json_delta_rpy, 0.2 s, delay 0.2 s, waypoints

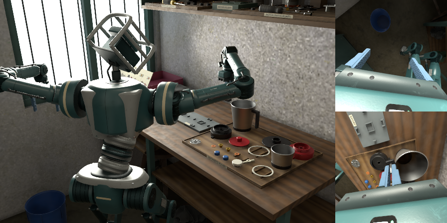R 445 -431 211, -1 -1 -100, 75 -67 0, 6. L 195 476 160, -1 0 -100, 17 -99 0, 110. Base. Camera -1211 -536 779, 90 23 -38, 24 -97 -3

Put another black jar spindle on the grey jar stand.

{"right": {"position": {"x": 19.6, "y": 87.3, "z": -30.0}, "rotation": {"roll": 0.4, "pitch": -0.3, "yaw": -1.0}, "grip": 0.00}, "left": {"position": {"x": 0.6, "y": -0.5, "z": 0.2}, "rotation": {"roll": -0.1, "pitch": -0.1, "yaw": -0.4}}, "base": {"forward": 0.1, "left": 0.4, "turn_left": 0.0}}
